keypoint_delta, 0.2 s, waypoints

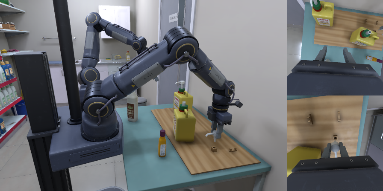R 336 420 683, 0 100 0, 21 0 -98, 27. L 69 230 1006, 42 91 6, 23 -4 -97, 55. Base. Camera 522, 0 32 95, 100 0 0

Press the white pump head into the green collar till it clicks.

R490456514504500491497500508 L500500500 B500500500
